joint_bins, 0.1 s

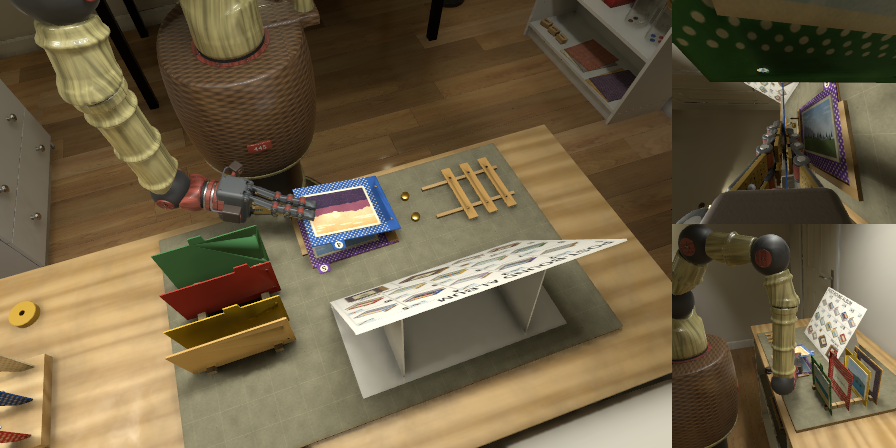R joints 31 36 51 96 83 79 -99, 462 59 100, 38 91 -18, 1 -20 -98, 4. Torso joints 287. Base. Camera 943 12 831, -51 11 -85, 28 96 -4

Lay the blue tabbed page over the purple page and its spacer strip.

128 129 129 127 130 129 126 0 128 128 128 128
